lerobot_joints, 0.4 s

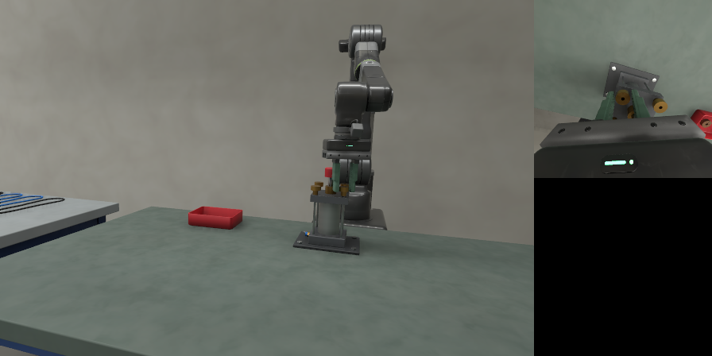R joints -8 19 98 0 63 -14, 454 -9 166, 0 0 -100, 37 -93 0, 30. Torso joints 446. Base. Camera 1301 32 300, -95 -28 -14, -28 96 3
{"j1.pos": -8.1, "j2.pos": 18.7, "j3.pos": 98.5, "j4.pos": 0.1, "j5.pos": 62.6, "j6.pos": -13.7, "grip.pos": 28, "t1.pos": 445.7, "forward.pos": 0.0, "left.pos": 0.0, "turn_left.pos": 0.0}

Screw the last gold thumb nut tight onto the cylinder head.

{"j1.pos": -8.1, "j2.pos": 18.9, "j3.pos": 98.4, "j4.pos": 0.2, "j5.pos": 62.8, "j6.pos": -69.7, "grip.pos": 28, "t1.pos": 445.7, "forward.pos": -0.2, "left.pos": -0.1, "turn_left.pos": 0.0}
